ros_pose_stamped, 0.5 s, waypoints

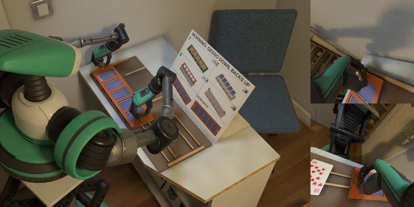R 442 -13 843, -4 0 -100, -83 56 3, 20, tips 15 29 124, 24 65 126, 6 64 125, -10 43 56, -22 42 51. L 551 344 845, -1 0 -100, 57 -82 -1, 20, tips 14 -28 124, 23 -64 125, 6 -62 125, -10 -43 56, -22 -42 51. Base. Camera -325 -750 2099, 51 44 -74, 66 -75 1
right_pose: {position: {x: 0.4424, y: -0.0132, z: 0.8426}, orientation: {x: 0.471, y: -0.882, z: -0.009, w: 0.016}}
right_gripper: {position: 0.0201}
right_thumb: {thumb_x: 0.0149, thumb_y: 0.0293, thumb_z: 0.1241}
right_index: {index_x: 0.0240, index_y: 0.0651, index_z: 0.1256}
right_middle: {middle_x: 0.0058, middle_y: 0.0638, middle_z: 0.1249}
right_ring: {ring_x: -0.0101, ring_y: 0.0432, ring_z: 0.0558}
right_little: {little_x: -0.0218, little_y: 0.0417, little_z: 0.0507}
left_pose: {position: {x: 0.5509, y: 0.3443, z: 0.8447}, orientation: {x: -0.955, y: -0.297, z: 0.006, w: 0.002}}
left_gripper: {position: 0.0203}
left_thumb: {thumb_x: 0.0143, thumb_y: -0.0279, thumb_z: 0.1240}
left_index: {index_x: 0.0231, index_y: -0.0642, index_z: 0.1254}
left_middle: {middle_x: 0.0058, middle_y: -0.0622, middle_z: 0.1255}
left_ring: {ring_x: -0.0099, ring_y: -0.0430, ring_z: 0.0557}
left_little: {little_x: -0.0218, little_y: -0.0416, little_z: 0.0506}
base: {forward: 0.0000, left: 0.0000, turn_left: 0.000}

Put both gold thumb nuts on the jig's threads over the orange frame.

right_pose: {position: {x: 0.4425, y: -0.0134, z: 0.8353}, orientation: {x: 0.471, y: -0.882, z: -0.009, w: 0.015}}
right_gripper: {position: 0.0052}
right_thumb: {thumb_x: 0.0160, thumb_y: 0.0420, thumb_z: 0.1204}
right_index: {index_x: 0.0227, index_y: 0.0571, index_z: 0.1236}
right_middle: {middle_x: 0.0065, middle_y: 0.0591, middle_z: 0.1232}
right_ring: {ring_x: -0.0102, ring_y: 0.0435, ring_z: 0.0556}
right_little: {little_x: -0.0213, little_y: 0.0415, little_z: 0.0510}
left_pose: {position: {x: 0.5500, y: 0.3445, z: 0.8371}, orientation: {x: -0.955, y: -0.297, z: 0.006, w: 0.002}}
left_gripper: {position: 0.0058}
left_thumb: {thumb_x: 0.0152, thumb_y: -0.0400, thumb_z: 0.1210}
left_index: {index_x: 0.0219, index_y: -0.0563, index_z: 0.1232}
left_middle: {middle_x: 0.0057, middle_y: -0.0574, middle_z: 0.1238}
left_ring: {ring_x: -0.0099, ring_y: -0.0426, ring_z: 0.0559}
left_little: {little_x: -0.0213, little_y: -0.0413, little_z: 0.0508}
base: {forward: 0.0002, left: 0.0000, turn_left: 0.000}
